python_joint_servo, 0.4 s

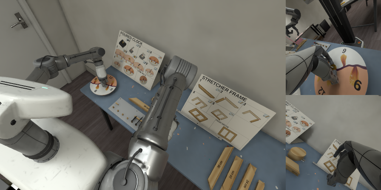R joints 101 17 -146 144 -159 114 -2, 458 -230 192, 52 -9 -85, 84 -11 53, 41, tips 12 11 130, 16 90 132, 6 47 80, -11 44 72. L joints 51 50 -58 66 108 -89 -113, 601 354 43, 1 -1 -100, 66 75 0, 8, tips 17 -35 122, 18 -70 123, 7 -48 70, -11 -46 62. Torso joints 871. Base. Camera 65 -276 1004, 50 27 -82, 47 -88 -1
right.servo_j([1.761, 0.303, -2.556, 2.512, -2.775, 1.994, -0.038])
right.gripper.move(0.041)
right.move_thumb(0.012, 0.011, 0.130)
right.move_index(0.016, 0.090, 0.132)
right.move_middle(0.006, 0.047, 0.080)
right.move_ring(-0.011, 0.044, 0.072)
left.servo_j([0.885, 0.871, -1.007, 1.157, 1.889, -1.556, -1.966])
left.gripper.move(0.008)
left.move_thumb(0.017, -0.035, 0.122)
left.move_index(0.018, -0.070, 0.123)
left.move_middle(0.007, -0.048, 0.070)
left.move_ring(-0.011, -0.046, 0.062)
torso.move(0.871)
base.move(0.000, 0.000, 0.000)

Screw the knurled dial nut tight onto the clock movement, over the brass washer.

right.servo_j([1.762, 0.302, -2.554, 2.515, -2.773, 1.998, -0.038])
right.move_index(0.017, 0.090, 0.131)
left.servo_j([1.002, 0.752, -1.202, 1.149, 1.660, -1.824, -2.591])
left.gripper.move(0.000)
left.move_thumb(0.017, -0.038, 0.121)
left.move_index(0.018, -0.066, 0.122)
left.move_ring(-0.011, -0.045, 0.062)
